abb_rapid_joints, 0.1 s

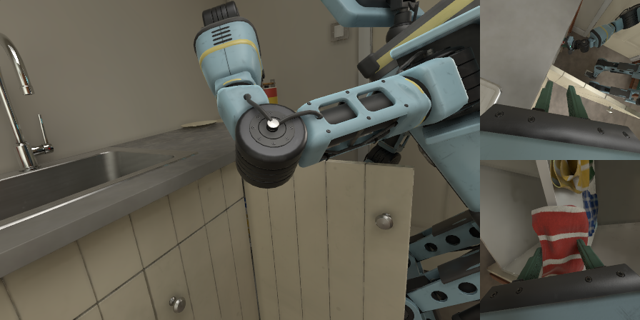R joints 52 17 -62 78 -43 -52 0, 560 -104 518, 88 -3 -47, 47 -2 88, 64. L joints 103 51 -30 110 105 -109 -20, 470 254 1014, 9 -46 -88, -98 -18 0, 28. Torso joints 300. Base. Camera 133 819 1064, 54 -80 -26, -84 -53 -12
T_ROB_R: MoveAbsJ [51.8,16.6,-62.0,78.2,-42.5,-52.1,-0.4], vmax, fine, tool0;
T_ROB_R: g_MoveTo 64.1;
T_ROB_L: MoveAbsJ [103.2,51.4,-30.1,110.0,104.7,-109.2,-20.2], vmax, fine, tool0;
T_ROB_L: g_MoveTo 28.3;
Set_torso [299.8];
Set_base [0.0,0.0,0.0];

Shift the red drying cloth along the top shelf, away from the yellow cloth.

T_ROB_R: MoveAbsJ [51.8,16.2,-62.1,77.0,-43.1,-51.5,0.3], vmax, fine, tool0;
T_ROB_R: g_MoveTo 68.5;
Set_base [0.1,0.0,0.0];
